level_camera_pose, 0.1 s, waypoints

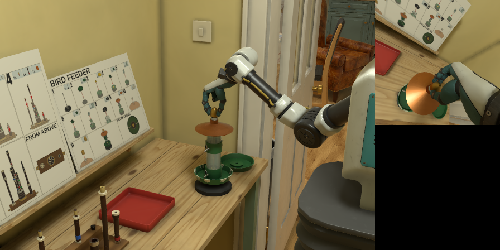R 91 567 1587, 0 100 0, -79 0 61, 19, tips 16 29 124, 24 61 125, 6 63 125, -9 41 57, -21 41 52. Base. Camera 1623, 0 36 93, 100 0 0
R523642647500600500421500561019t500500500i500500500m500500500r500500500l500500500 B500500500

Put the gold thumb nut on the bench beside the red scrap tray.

R523642647500600500400500498004t499516495i499494498m500492497r500500499l500501499 B500501500
